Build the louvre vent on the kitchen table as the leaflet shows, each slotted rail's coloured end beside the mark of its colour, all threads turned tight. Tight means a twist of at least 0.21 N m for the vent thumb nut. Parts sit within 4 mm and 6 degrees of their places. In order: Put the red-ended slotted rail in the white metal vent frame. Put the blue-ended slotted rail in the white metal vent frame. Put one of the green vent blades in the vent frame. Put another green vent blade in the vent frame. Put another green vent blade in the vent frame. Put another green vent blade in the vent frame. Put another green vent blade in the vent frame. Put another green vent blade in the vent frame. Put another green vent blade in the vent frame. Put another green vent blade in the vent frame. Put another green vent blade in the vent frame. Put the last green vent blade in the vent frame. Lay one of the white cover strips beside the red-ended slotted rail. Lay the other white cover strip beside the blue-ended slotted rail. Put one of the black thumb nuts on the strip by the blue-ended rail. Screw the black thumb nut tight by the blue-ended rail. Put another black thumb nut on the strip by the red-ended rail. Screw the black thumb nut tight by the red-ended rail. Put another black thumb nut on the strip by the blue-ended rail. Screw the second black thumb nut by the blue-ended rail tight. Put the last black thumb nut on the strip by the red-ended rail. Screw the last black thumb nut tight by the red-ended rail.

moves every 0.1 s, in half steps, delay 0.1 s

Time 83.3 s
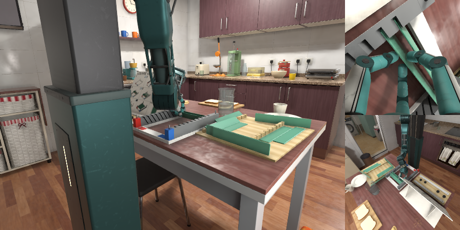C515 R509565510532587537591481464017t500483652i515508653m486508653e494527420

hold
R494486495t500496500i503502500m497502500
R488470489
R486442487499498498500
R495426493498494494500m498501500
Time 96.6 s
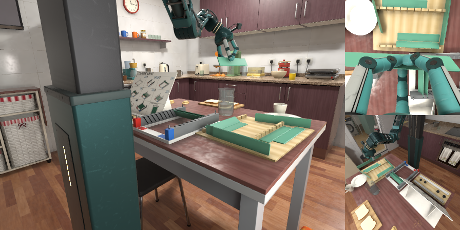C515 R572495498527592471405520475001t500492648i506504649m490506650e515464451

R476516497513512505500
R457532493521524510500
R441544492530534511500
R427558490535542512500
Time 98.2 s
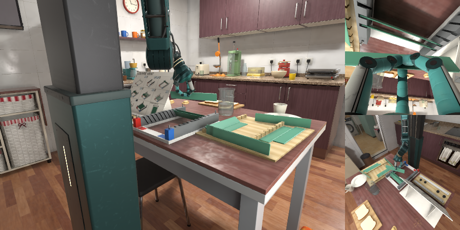C515 R516539494525589539442482579001t500493648i506504648m490506650e490492420

R441564506514548488500
R470552509508530494500
R494536509503514498500
R505518507
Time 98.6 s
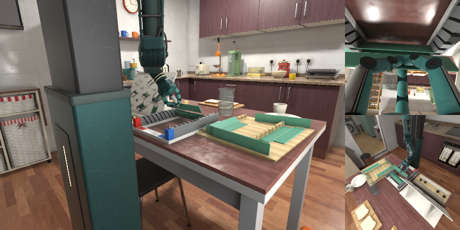C515 R505552494544581537468476591000t500493647i506503648m490506650e483490424

hold
R503500501t500510494i483490486m521488485
Rt500505497i488493491m516491490
hold
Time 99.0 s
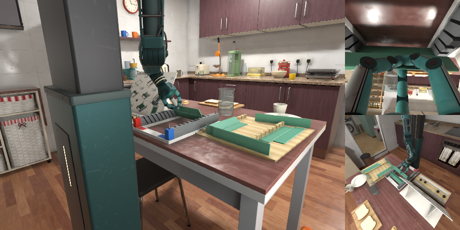C515 R505554495545581537469475592000t500493647i506503648m490506650e483489426

hold
R500498500
R501502502498500501500
R501508504498498501500
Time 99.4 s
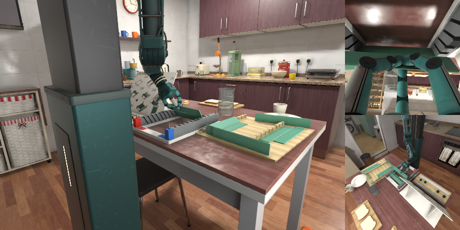C515 R505554495545581537469475592001t500492648i506503648m490506650e483489426

R503512508497498499500
R505514507
R507516507
R507518507
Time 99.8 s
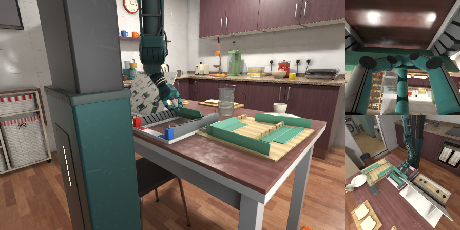C515 R506556496544582536468477592001t500492648i506503648m490506650e483488429

R508520509
R512526511
R514526513t500507496i486492490m518490488
R512526514t500509495i483490488m520488486
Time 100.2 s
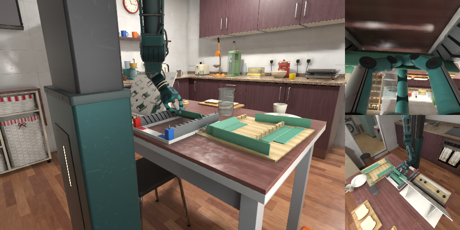C515 R508561498545582536468477592001t500492648i506504648m490506650e484486433

R507518510t500511493i481489485m523487483
Rt500512492i480488484m524486482
hold
Rt500507496i486492489m518490488
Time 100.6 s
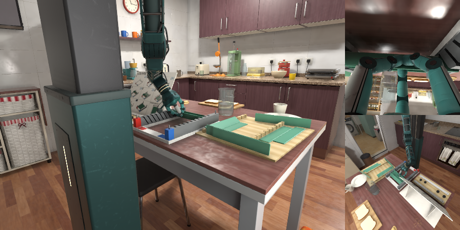C515 R510565500544582536468477592000t500493647i506503648m490506650e484483437

Rt500505497i488493491m516491490
R502500499t500504498i489494492m514492491
Rt500499501i496498498m508496496
Rt500494504i505503502m499500501
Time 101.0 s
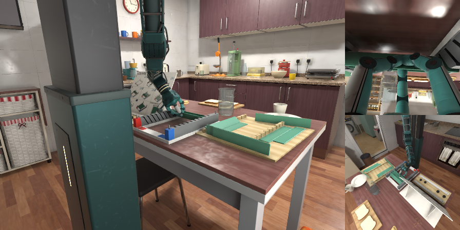C515 R510565500544582536468477592001t500492648i506503649m490506650e484483437

Rt500492505i508505504m496502503
Rt500492504i509505504m496502502
Rt500494502i507504503
Rt500498500i502501501
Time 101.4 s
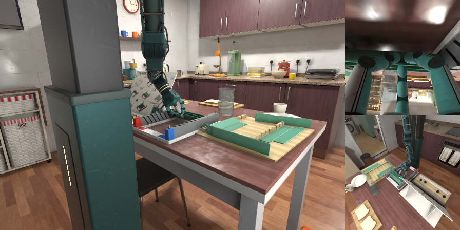C515 R510565500544582536468477592013t500485652i513507652m487508652e484483437

R496494498t500496500i503502500m496502500
R490482492
R488458486
R489432484501502502500
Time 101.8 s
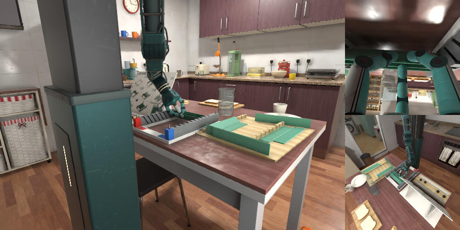C515 R509563500544582536468477592022t500480653i516509653m484509652e484484435

R500430476507516507500
R518456463519536516500
R535484452528550520500
R540498446532556519500
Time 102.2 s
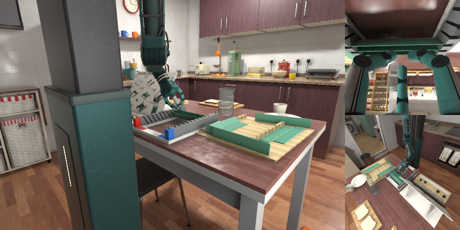C515 R509551495544583536480470593024t500479653i518510653m482510652e486490425

R540500446533558516500
R539502444532560512500
R541502443527562508500
R541502443522564507500
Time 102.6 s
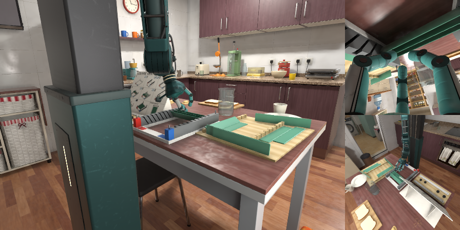C515 R517551484549580536521449584024t500479653i518510653m482510652e490495412

R541500447515566507500
R543502446508566509500
R543500446505566511500
R541500447502568513500
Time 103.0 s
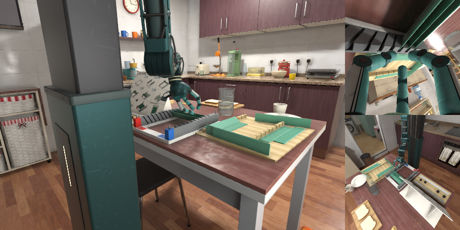C515 R526551472558579520558443558024t500479653i518510653m482510652e492496406

R541500447501568516500
R542500452503566518500
R542500452504564517500
R540498453505564518500
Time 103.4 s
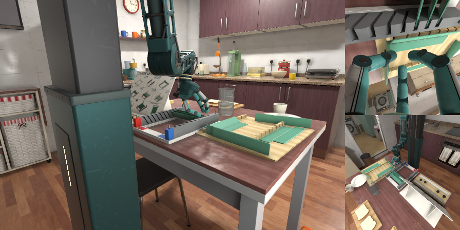C515 R534552460552585495584450523024t500479653i518510653m482510652e495496406

R541500450508564519500
R541500450511564519500
R539500451514564520500
R539498451515564519500
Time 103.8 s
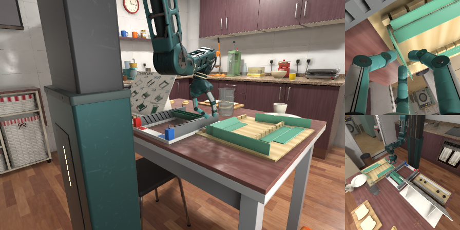C515 R542552450534592480591463480024t500479653i518510653m482510652e500496405

R539500451515564514500
R538500449515564511500
R538500449517564510500
R538500449519566506500
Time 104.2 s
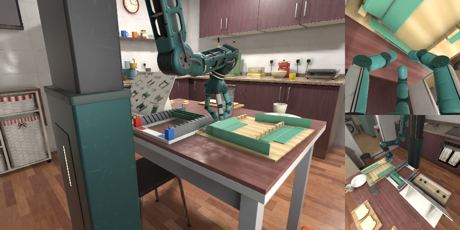C515 R549552440513597479575477438024t500479653i518510653m482510652e504496400

R538502449517566503500
R535502449516566501500
R535500449514566500500
R536500451513566498500
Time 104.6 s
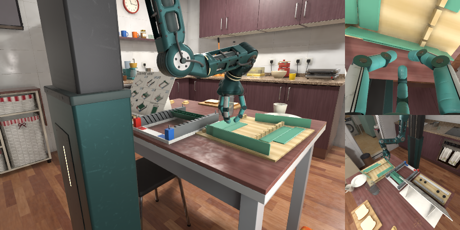C515 R557552430501599489539490408024t500479653i518510653m482510652e503497394

R535500452512566496500
R535502452508566494500
R534502450505568497500
R534500450502568496500
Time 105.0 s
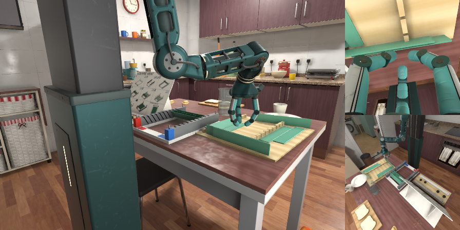C515 R564552420499600498492498400024t500479653i518510653m482510652e499497391

R532500451501568497500
R533500453501566497500
R534506455501564497500
R529514458501560497500
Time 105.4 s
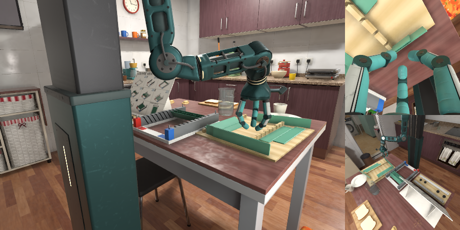C515 R571552410500600500447500415024t500479653i518510653m482510652e496498389

R522524468499546498500
R512532482499526498500
R504530495
R500516500
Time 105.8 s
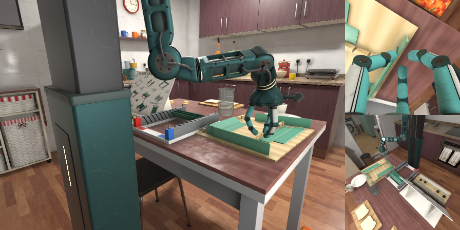C515 R576557404501600501422501437024t500479653i518510653m482510652e496498389

hold
hold
R499502498500496500500
R499508496500492500500
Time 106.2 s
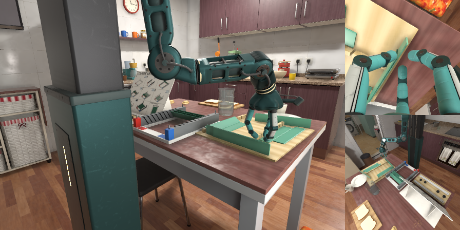C515 R576559403501600500422501437024t500479653i518510653m482510652e496498389

R499518496500490500500
R501528497500490500500
R499532498
R499530498
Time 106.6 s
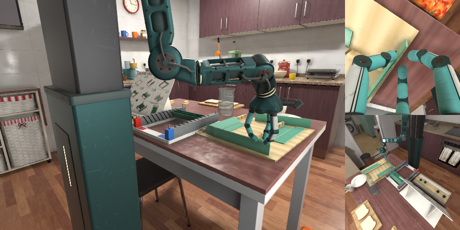C515 R576562403501600500426501433024t500479653i518510653m482510652e497498389

R500518500
hold
R500500500
Rt500504500i497498500m502499500
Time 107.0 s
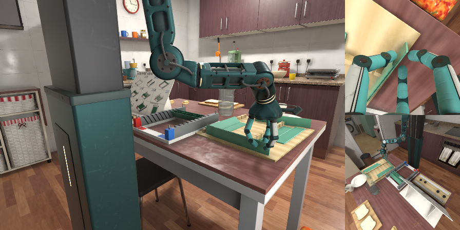C515 R576566403501600500427501432024t500479653i518510653m482510652e497498389

Rt500506500i495497500m504497500
hold
Rt500506500i495497500m505497500
Rt500506500i495497500m505497500
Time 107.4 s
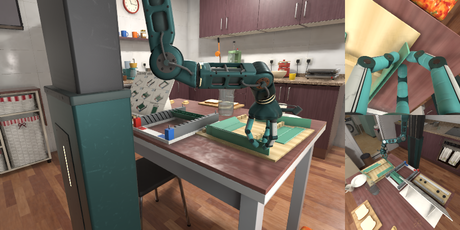C515 R576566403501600500427501432015t500485653i513508653m486508653e497498389

Rt500506500i495497500m505497500
Rt500501499i494497499m505497499
Ri493496499m505497500
Rt500502498i495497498m501499499
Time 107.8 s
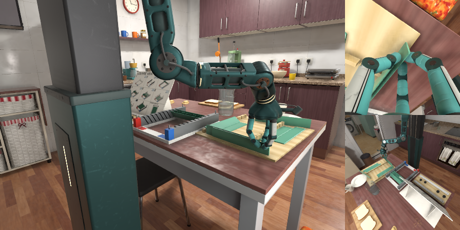C515 R576566403501600500427501432007t500487653i510506654m491505653e497498389

Rt500513495i487493492m511494493
Rt500522489i478487482m521488484
Rt500528483i471483474m527484477
Ri472484476m525485479
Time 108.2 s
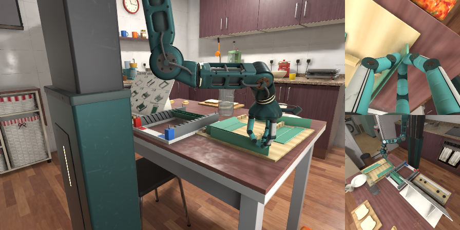C515 R576566403501600500427501432000t500489653i506504652m494503651e497498389

Ri474485477
Ri474485478
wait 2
R499490498
R495478496
R494462495
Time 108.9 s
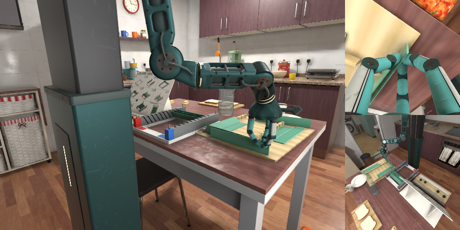C515 R576565403501600500427501432000t500489653i506503651m494503650e497498389

R494450495
R494438495
R493434493
R494444495
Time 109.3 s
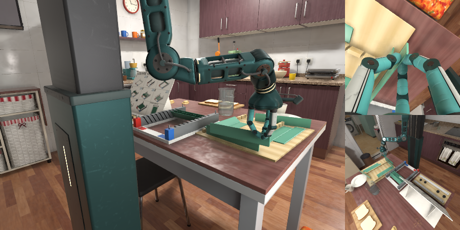C515 R574556401501600500427501432000t500489653i506503651m495503650e495498389

R496462498
R499482498i475485479
hold
R500498500
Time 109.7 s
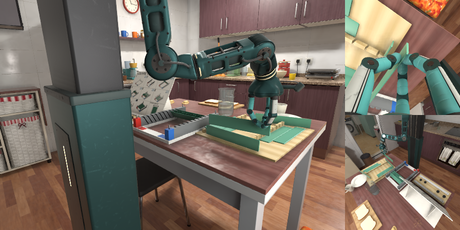C515 R573547401501600500427501432000t500489653i506503651m495503650e494498389

hold
R498498501
R496490505499496503500
R489480515499488503500t500528482i475485480
R473484535498468504500
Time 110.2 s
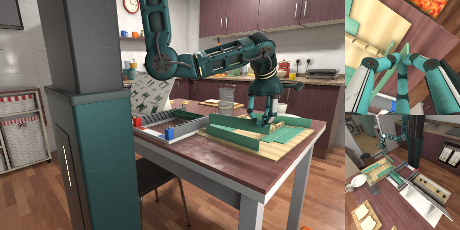C515 R573547401501600500427501432000t500489653i506503651m495503650e495498389

R454494556495450506500
R441500570493438507500
R437500578492434506500
R435502579490432507500
